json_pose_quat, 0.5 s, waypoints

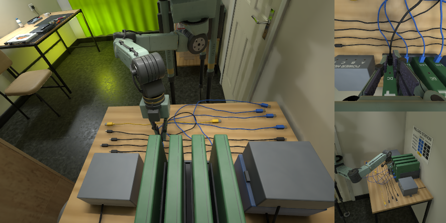R 732 -201 125, 15 -1 -99, 12 99 0, 12. Camera 1054 -142 592, -67 -5 -74, 5 99 -11
{"arm": {"position": [0.732, -0.201, 0.125], "rotation": [0.078, 0.059, 0.995, -0.002], "gripper": 0.012}}

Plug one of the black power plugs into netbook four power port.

{"arm": {"position": [0.738, -0.201, 0.124], "rotation": [0.080, 0.058, 0.995, -0.003], "gripper": 0.000}}
